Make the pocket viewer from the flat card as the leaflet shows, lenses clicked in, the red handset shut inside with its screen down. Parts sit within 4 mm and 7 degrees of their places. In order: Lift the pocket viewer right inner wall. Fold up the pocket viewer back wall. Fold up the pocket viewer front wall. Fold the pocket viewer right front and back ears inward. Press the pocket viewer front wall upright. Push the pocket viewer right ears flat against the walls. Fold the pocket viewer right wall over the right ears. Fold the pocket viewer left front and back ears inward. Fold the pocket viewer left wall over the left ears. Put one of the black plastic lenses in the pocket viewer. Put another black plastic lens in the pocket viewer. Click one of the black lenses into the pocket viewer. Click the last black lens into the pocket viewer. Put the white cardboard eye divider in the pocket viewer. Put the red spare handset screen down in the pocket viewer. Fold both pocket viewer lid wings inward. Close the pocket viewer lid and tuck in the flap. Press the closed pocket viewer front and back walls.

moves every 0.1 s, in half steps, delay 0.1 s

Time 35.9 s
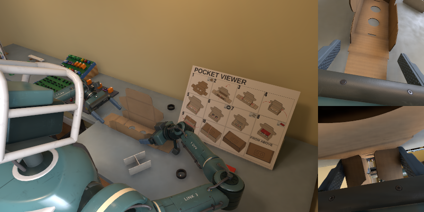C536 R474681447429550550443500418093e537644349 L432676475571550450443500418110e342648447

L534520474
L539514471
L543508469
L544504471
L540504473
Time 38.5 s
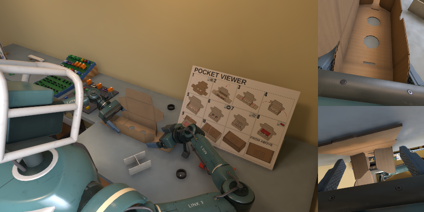C536 R484678439429550550443500418103e541643339 L449681462571550450442500418093e348653448

hold
hold
R500502500500496500460
R503502501500492500460
R502502504500494500460
R500504504500498500465
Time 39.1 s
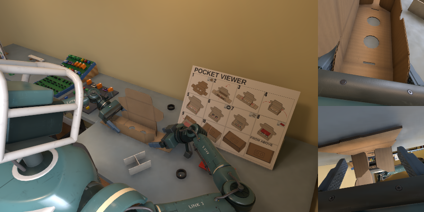C536 R485678439428550547445500416091e541644340 L449681462571550450442500418093e348653448

hold
R497502504
R488500511e497492513
R477500516
R465500524
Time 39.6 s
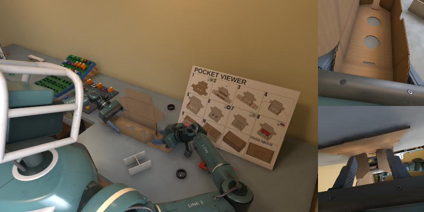C536 R483679441427550547446500416056e540643343 L449681462571550450442500418093e348653448

R458502528
R456500529
R459500525
R483500511
R513498491
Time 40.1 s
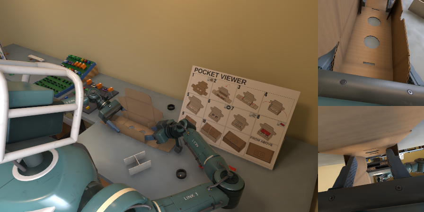C536 R474679448427550547446500416056e536643350 L449681462571550450443500418093e347653448

R537496475
R551496468
R546498470
R532498479
R517498489
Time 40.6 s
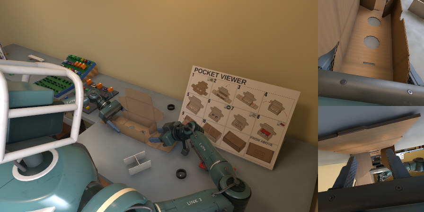C536 R483678441427550547446500416056e540643342 L449681462571550450442500418093e348653448

hold
hold
hold
hold
hold
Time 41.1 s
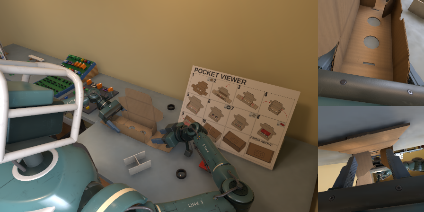C536 R485678440427550547446500416056e540643341 L449681462571550450442500418093e348653448

L500504500500500500510
L500504500500500500504
hold
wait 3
L498504501502500499497
hold
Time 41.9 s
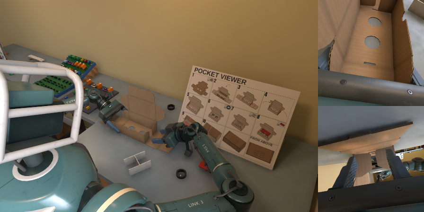C536 R485678440427550547446500416056e540643341 L449681462571549450443500418097e348653448

hold
hold
hold
hold
R521492487496500497480 L498504501501500502495
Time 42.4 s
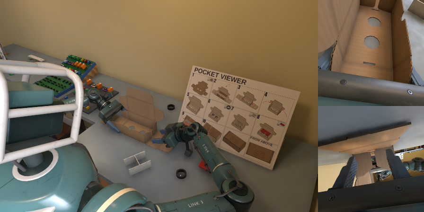C536 R485678440427550547446500416056e540643341 L449681462571549450442500418095e348653448

R542484472496500496500
R563476457496502493500 L498502501499500498500
R574476447496502491500e521468444 L498500501496500493500
R574488447494500492500e517474444 L498498501495500489500
R564508454e510492457 L498496501495500489500
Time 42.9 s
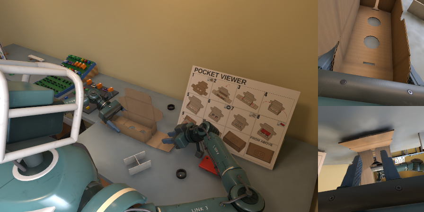C536 R499673430431556546445500417036e545637329 L449681462573546449442500418093e347654447

R538526474 L499494503496500491500
R512536492 L499496503496500493500
R498526501499500498500 L500498500497500495500
R498510501
hold
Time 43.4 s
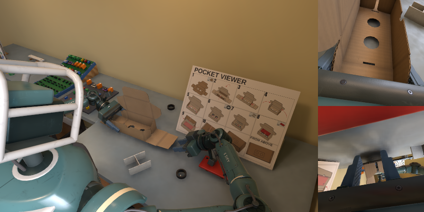C536 R506679426431557545445500416036e545639326 L449680462575540448443500418093e347655447

hold
R489502514
R476502528501498502500
R463502532502498504500
R456502533
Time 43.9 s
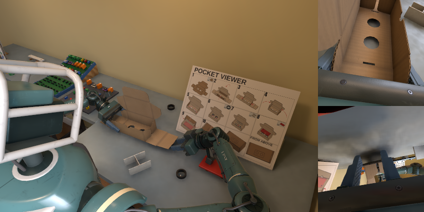C536 R503679429431557544446500416036e545640329 L449680462575540448443501418093e347655447

R452500533504500503500 L500500500501500502500
R453498531506498499500 L500502500503500505500
R464490522518488487500 L500504500504500507500
R476482514529478474500 L500502500505500506500
R487482509537472466500 L502502499505500506500
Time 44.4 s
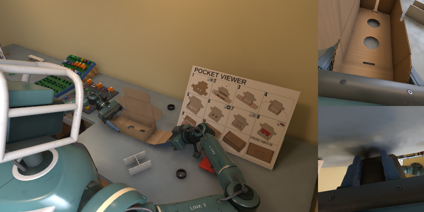C536 R492679436431556545449507414036e542641337 L449680462574543448443500418093e347654447

R491486504537466463500e500486509 L502504499504500507500
R494488505537464461500e500484509 L502504499504500507500
R493488504536464460500 L502502499505498506500
R493488504536464460500 L500502500505498506500
R495488503534462461500 L500504500504498507500
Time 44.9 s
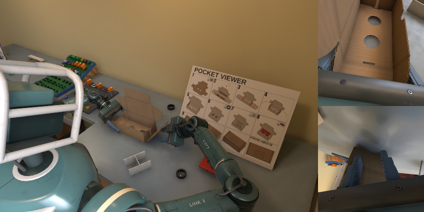C536 R489675438437563546486548414036e542638340 L449681462571549450442501418093e347653448

R494488505534462461500 L501506502504500507500
R492486506534462461500 L500504500504500507500
R490486507531460460500 L500504500
R488488508529460461500
R483486511529464463500 L500504500501498502500
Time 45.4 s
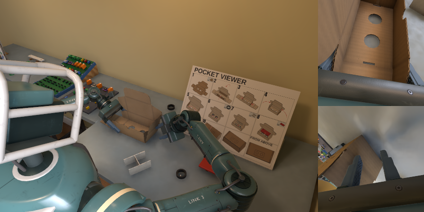C536 R487671439446570546536569437036e541635343 L449681462569554451442500418093e348652448

R481486512524470468500e494478519
R488492508513482482500
hold
R500502500500500500500
hold
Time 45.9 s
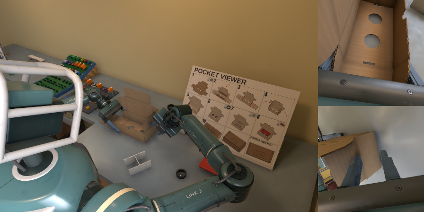C536 R484669441452574547563567460036e540631346 L449681462569554452443500418093e348652448

hold
L502502499503500505500
L502502499507500510500
hold
hold
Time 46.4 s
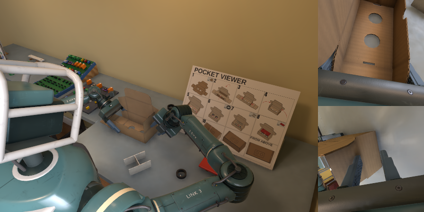C536 R484669441452574547563567459036e540631346 L449681462567558453443500418093e348651449

hold
L500502500501500502510
hold
hold
L500500500500500500492
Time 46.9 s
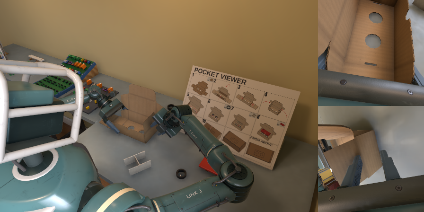C536 R484669441452574547563567459036e540631346 L449681462566559454443500418103e348650449

hold
hold
hold
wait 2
R493500504
R485500505 L502502499
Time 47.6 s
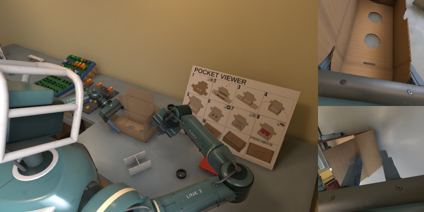C536 R484669442452574547562567459036e540631346 L449681462566559454443500418095e348650449

R481500507500498500500
R481500507
R482504509
R485510510
R488514508
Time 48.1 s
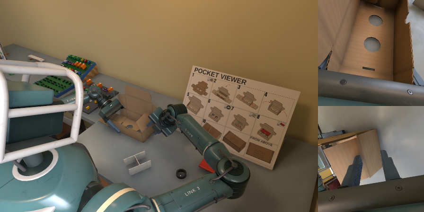C536 R479669443451574547563567460035e539631349 L449681462566559454443500418095e348650449

R492518506
R490522507498500496500
R488528508494500492500
R484530508486500480500
R482534509478500469500
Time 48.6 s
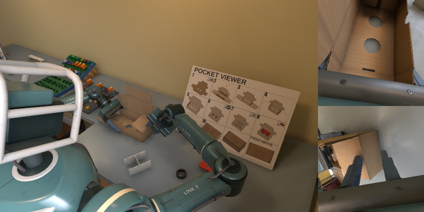C536 R478671445456577545566562458036e537630353 L449681462567559454444499417096e348650449

R479540511470498459500 L504502496
R479546508468498454500 L508502494
R481552507467500452500
R481560507465500453500
R500506504503500505500 L500504504500500500500
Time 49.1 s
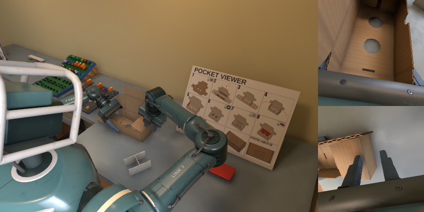C536 R478669445489596525583523448033e524615368 L448681463567558454444499417096e347650449

hold
R504508504 L504504500502500504500
hold
L500504500
hold
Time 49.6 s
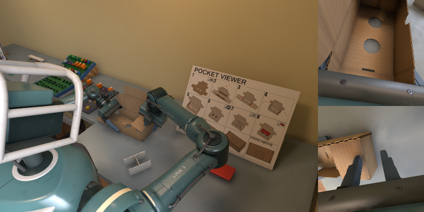C536 R478669446479593531580535451036e529619364 L448681463568557454444499417095e347651448

hold
R497506499506500513500
R492506497514502529500 L502506499
R490508498521502537500 L502508499
R487510502523500538500
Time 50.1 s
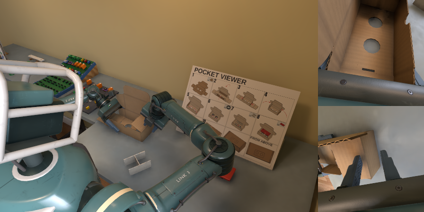C536 R477670446464584540572552454036e534625358 L448681463568558454444500417095e347651448

R489514505517500529500
R489520505509500518500
R490522507504500509500
R494524505501500502500
R494522505493500490500
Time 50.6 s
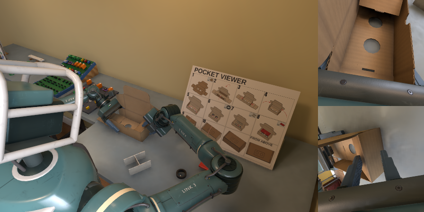C536 R474673447452574548562567460036e536634354 L448681463568558454444500417095e347651448

R490522507484500477500
R490518507478500464500
R494514505471500456500
R497512504470500454500
R499512503469500453500
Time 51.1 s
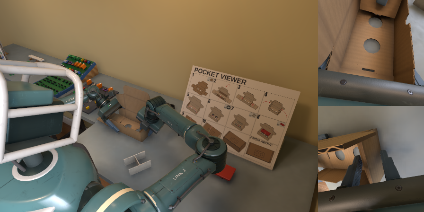C536 R472678448479593530579535449036e525623369 L448681463568558454444500417095e347651448

R501512502470500454500
R501512502472500458500
R502508499481500471500
hold
hold
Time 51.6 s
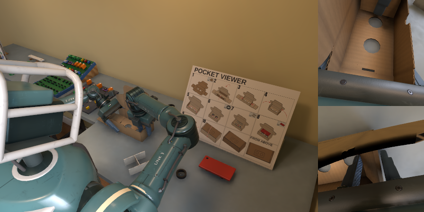C536 R472680448508599511584499446036e510617380 L448681463568558454444500417095e347651448

hold
hold
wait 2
R501504502
hold
hold
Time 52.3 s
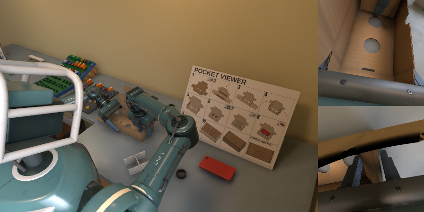C536 R472680448508599511584500446036e509617380 L448681463568558454444500417095e347651448

R500502500
hold
R502502499500500500495
R504500498500502500500
R506496495500502500495
R508496494
R509496496500500500495
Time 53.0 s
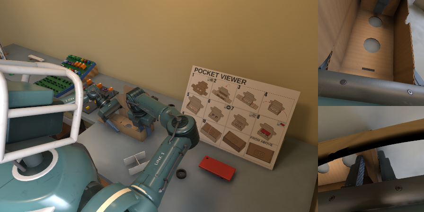C536 R473680448508599512584500445027e511617379 L448681463568558454444500417095e347651448

R507498496
R505498497500500500495
R504500498
R502500499500500500495
hold
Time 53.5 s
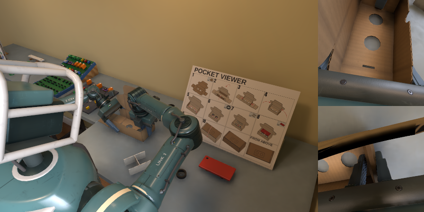C536 R474679447508599512584500445017e512616378 L448681463568558454444500417095e347651448

R499502503499500498495
R499502503
R498500501500500500496
hold
R499500503500500500497
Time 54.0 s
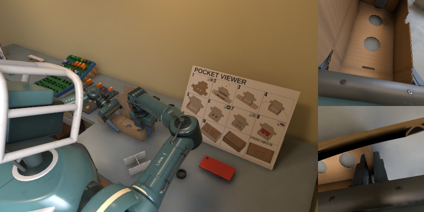C536 R474679447508599512584500445009e512616378 L448681463568557454444500417095e347651448

hold
hold
R498500501
R498500501500500500497
hold
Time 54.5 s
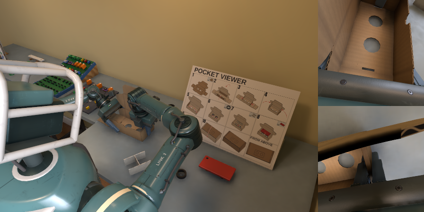C536 R474679447508599512584500445006e512616378 L448681463568557454444500417095e347651448

hold
R498506501500500500508
R500510500
R501514502
R501514502497500499508
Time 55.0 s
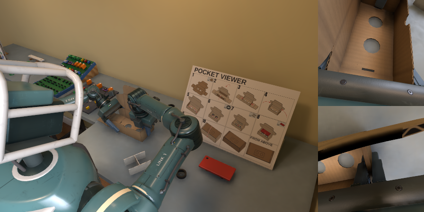C536 R474680447508599512584500445006e512617378 L448681463568557454444500417095e347651448

hold
R500512500499500498508
R500506500
R500502500
R500500500
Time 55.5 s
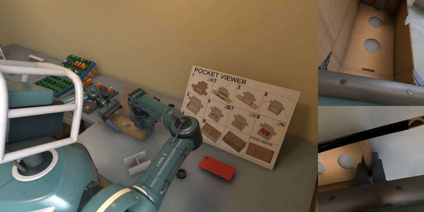C536 R474680447508599512584500445006e512617378 L448681463568557454444500417096e347651448

hold
hold
R500500500498500501492 L500508500499500503507
hold
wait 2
L503508501
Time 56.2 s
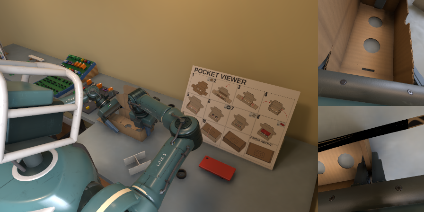C536 R474680447507599512584500445006e512617378 L448681463568557454444499417102e347651448

R504502500 L504508500
R510502497 L508506498
R518502491 L515506495
R525502487 L521506489
R532500484e524490481 L528506484498502501500
R539500480 L531504482497502499500
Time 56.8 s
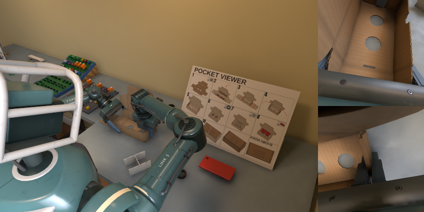C536 R479680444508599512584500445006e516616375 L451681462568558455445500417102e349651449

R544500476 L537504479
R549502473 L537504479497500499500
R553500471 L542504477
R554500470 L545502478498502496500
R557500471 L546502475498502496500
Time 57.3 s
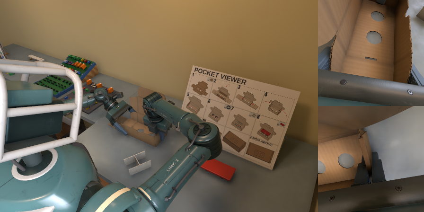C536 R491680438508599512584500445006e524616368 L460681458569556454445499416102e354653450

R558500469 L546500477
R560500468 L546500477496500497500
R560500468 L545500478
R556500469 L541498479498500496500
R554500470 L541498479
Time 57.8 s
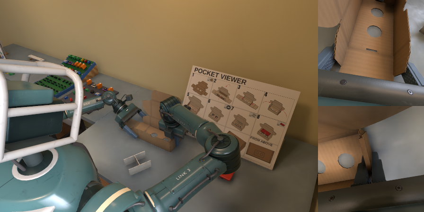C536 R507680429508599512584500445006e534616357 L471681452570554453445499417103e362656451

R553500471 L538498483499500498500
R549500473 L537498484
R544500476 L533498486499498498500
R540500478 L529498486
R534500483 L523500488499500498500
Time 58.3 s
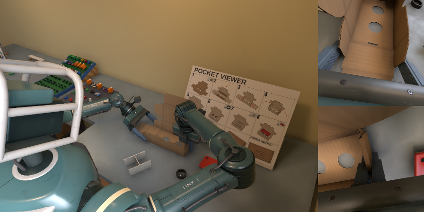C536 R520680422508599512584500445006e540616346 L481681447571552453445499417103e370657452

R529500486 L520500490499500498500
R520502490 L514500493
R512500492e503496492 L509500496
Re499490498
hold
